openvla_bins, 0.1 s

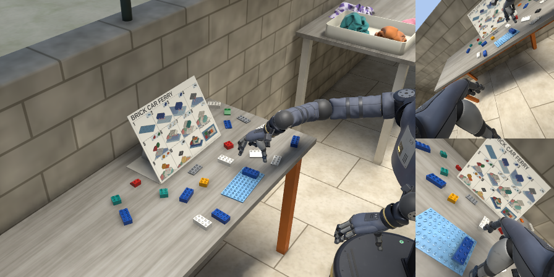R 180 68 1804, -1 82 58, -87 -29 39, 90, tips 15 -5 125, 24 99 126, 6 100 126, -10 40 66, -21 39 60. L 448 304 1336, 0 82 57, 91 24 -34, 96, tips 15 12 123, 21 -106 124, 4 -106 125, -13 -107 122, -28 -104 102. Base. Camera 1177, 0 -82 -57

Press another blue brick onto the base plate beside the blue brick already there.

139 122 138 128 111 116 206 128 141 130 127 121 129 128 121 129 128 128 126 128 128 126 128 128 128 128 128 128 255 128 128 128 128 128 128 128 128 128 128 128 128 128 128 128 128 128 128
